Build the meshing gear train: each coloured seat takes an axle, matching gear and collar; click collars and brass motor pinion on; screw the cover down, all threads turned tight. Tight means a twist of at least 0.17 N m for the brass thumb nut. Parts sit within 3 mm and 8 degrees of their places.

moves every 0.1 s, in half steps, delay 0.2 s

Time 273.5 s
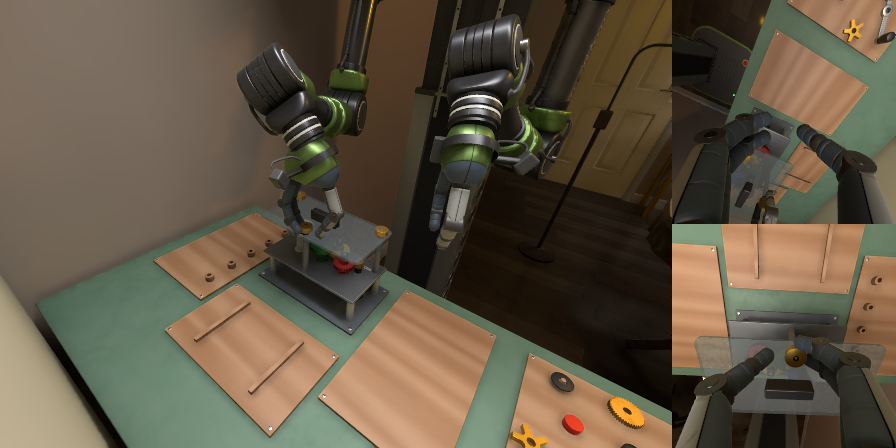C532 R494573363499600499413500549029t500480646i512527648m488524648e509544449 L543560343500600500474500403027t500523645i512479646m488479647e605549408

R459502527i500487497m500498499
R443500495i500488497m500502501
R447500463i500495499m500504501
R471498442t500501499i500501500
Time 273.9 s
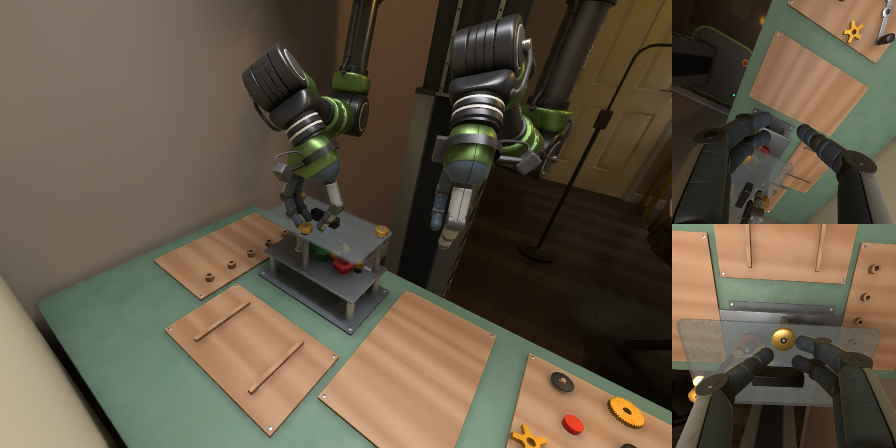C532 R491573367500600500413500549021t500479646i512518646m488516646e509544451 L544560343500600500474500403027t500523645i512479646m488479647e605549407

R490500437t500507498
R503500455t500508498
Rt500502500i500501501
hold
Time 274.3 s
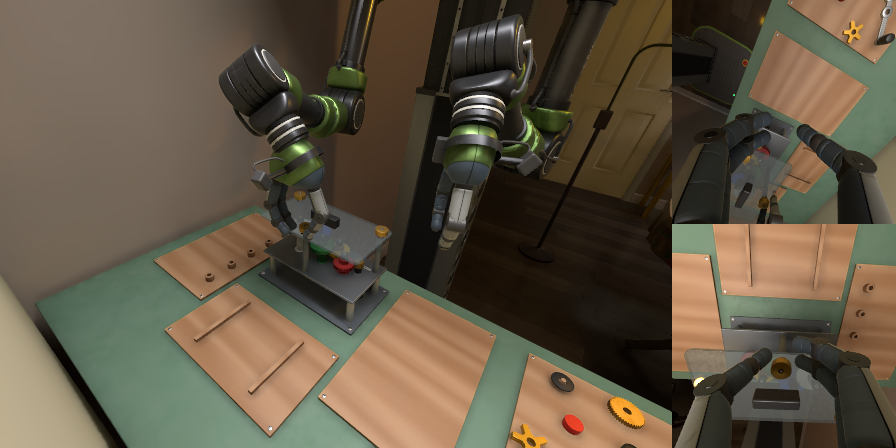C532 R488573359500600500413500549022t500479646i512518646m488519647e506542445 L544560342500600500474500403027t500523645i512479646m488479647e605549407

Rt500499500
hold
hold
R520500509
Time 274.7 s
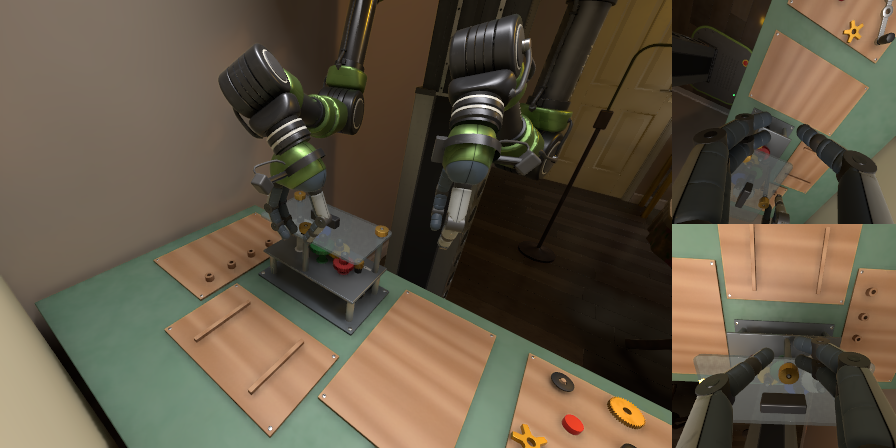C532 R488573357500600500413500549022t500480646i512519647m488519646e506541443 L544560343500600500474500403027t500523645i512479646m488479647e605549407

R536500521
R546500536
R542500547
R537500551m500490498
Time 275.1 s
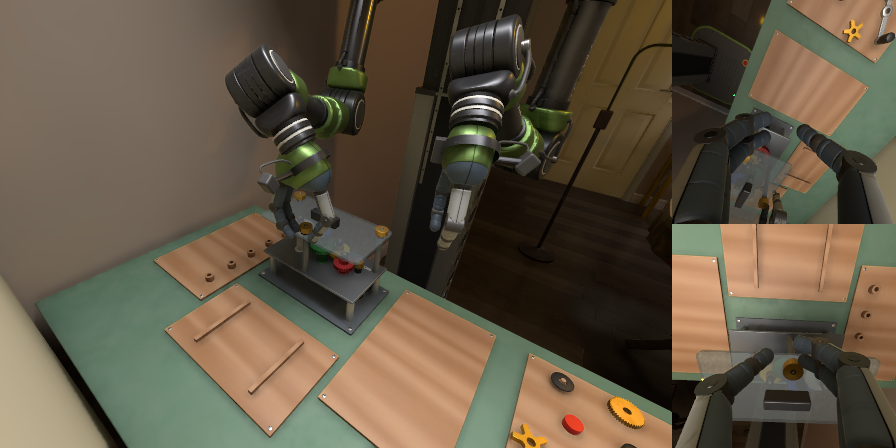C532 R492573359500600499413500549026t500480645i512519647m488528648e507542445 L543560342500600500474500403027t500523645i512479646m488479647e605549407

R526502547m500487497
R495502541i500492498m500490498
R462502527i500488497m500498500
R443500495i500489497m500502501
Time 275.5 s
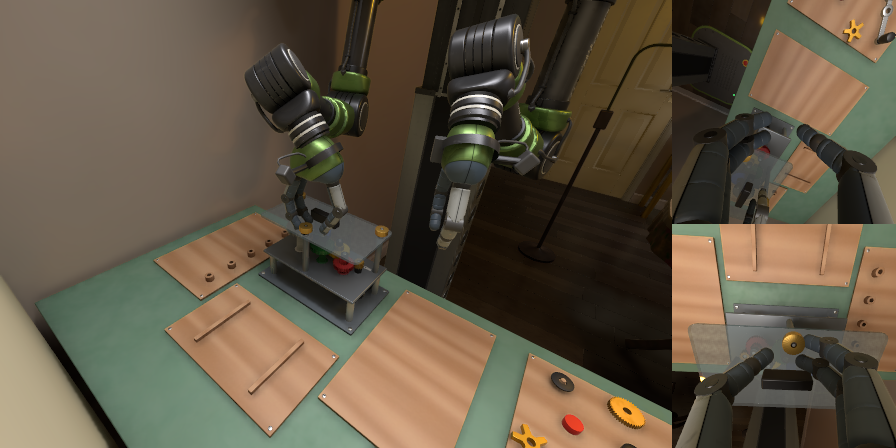C532 R495573365500600499413500549026t500480645i512528649m488518646e510544450 L543560343500600500474500403027t500523645i512479646m488479647e605549407

R448500461i500496499
R480500438i500501500
R506500432t500506499i500502501
R529500461t500507499
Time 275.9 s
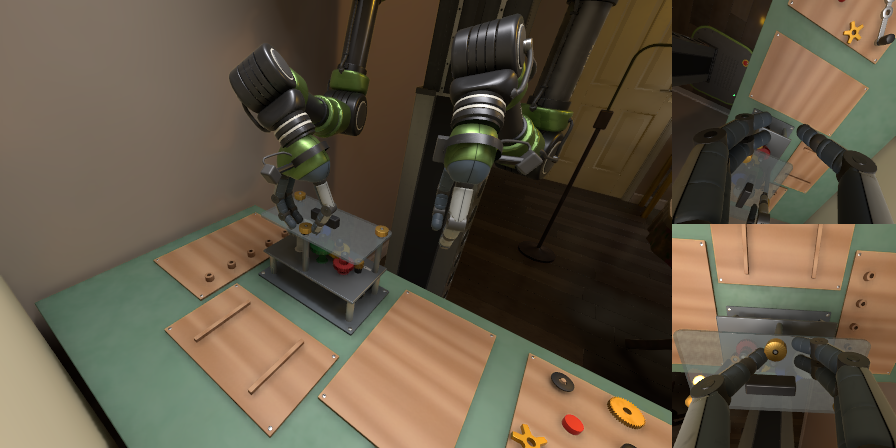C532 R489573363500600500413500549026t500475646i512517646m488518647e507543447 L544560343500600500474500403027t500523645i512479646m488479647e605549407

R539498500t500504499
R539498532t500501500
R539500548t500499500m500493499
R535502552m500488498
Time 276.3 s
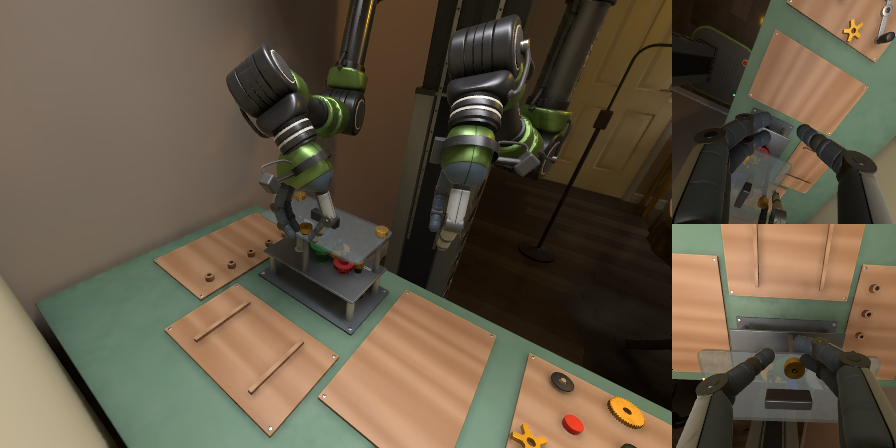C532 R491573358500600500413500549024t500482645i512519647m488527648e507542444 L543560343500600500474500403027t500523645i512479646m488479647e605549407

R523502548m500486497
R495502541i500491498m500489497
R462502527i500488497m500499499
R444500493i500489497m500503500
